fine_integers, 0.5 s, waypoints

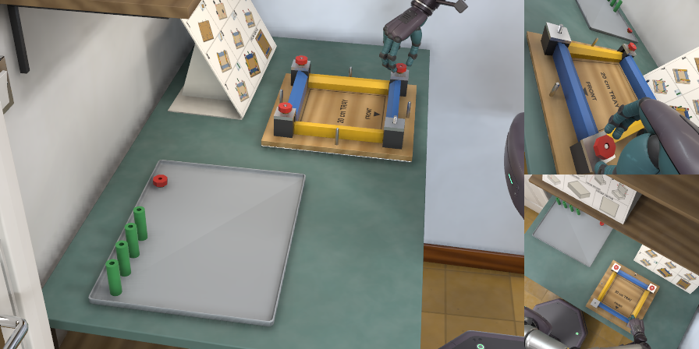R 357 -491 898, 1 -2 -100, 77 63 0, 38, tips 15 20 124, 23 73 125, 7 73 125, -10 40 66, -21 39 60. Base. Camera 411 1270 1755, 14 -81 -57, -99 -17 0
35672,-49111,89835,13375,28224,-145,3814,1509,1984,12421,2317,7302,12492,663,7295,12467,-991,4002,6614,-2106,3872,5988,0,0,0

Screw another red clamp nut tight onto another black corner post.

35587,-48933,89544,6092,30807,-2,3817,1518,2003,12376,2313,7295,12494,658,7334,12464,-993,4016,6572,-2076,3863,5988,0,-2,0
